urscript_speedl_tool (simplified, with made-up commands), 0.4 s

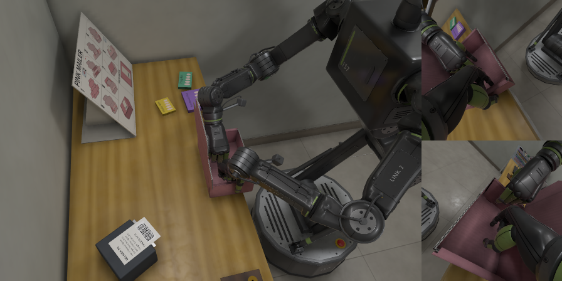R 64 902 670, -1 100 -1, 25 0 -97, 21, tips 15 22 125, 15 73 126, 6 43 74, -10 40 66, -21 39 60. L 112 883 552, 4 98 -20, 19 -21 -96, 12, tips 15 -32 124, 15 -72 125, 6 -45 72, -10 -40 63, -21 -39 57. Base. Camera 1680, 3 77 64, 100 -4 0

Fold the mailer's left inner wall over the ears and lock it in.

right: speedl(in_tool([0.000, 0.001, 0.000, 0.00, 0.00, 0.00]), a=5)
right: rq_move(180)
right: set_thumb([-0.002, -0.002, 0.000])
right: set_index([0.000, 0.000, 0.000])
right: set_middle([0.000, 0.000, 0.000])
right: set_ring([0.000, 0.000, 0.000])
right: set_little([0.000, 0.000, 0.000])
left: speedl(in_tool([0.000, 0.000, 0.000, 0.00, 0.00, 0.00]), a=5)
left: rq_move(255)
left: set_thumb([0.010, -0.083, -0.037])
left: set_index([0.012, 0.085, -0.032])
left: set_middle([0.000, 0.003, -0.005])
left: set_ring([0.000, 0.000, -0.004])
left: set_little([0.002, 0.000, -0.004])
set_base([0.000, 0.000, 0.000])
